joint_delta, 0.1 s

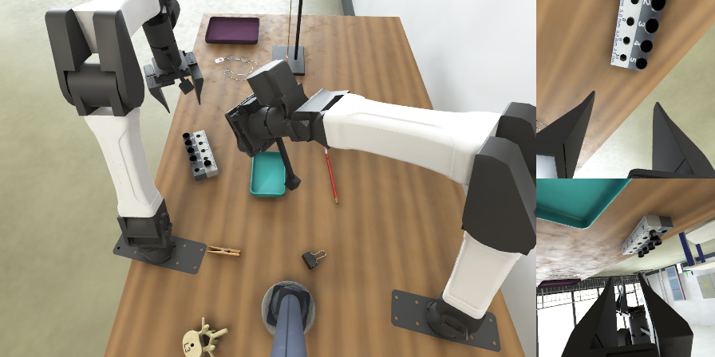R joints 62 20 93 17 88 1, 299 160 922, 33 69 -64, -89 45 4, 32. L joints -12 24 78 79 89 23, 391 352 913, -1 -2 -100, -57 82 -1, 75. Camera -93 16 1431, 52 13 -84, 24 -97 0

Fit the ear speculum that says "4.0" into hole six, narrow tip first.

done
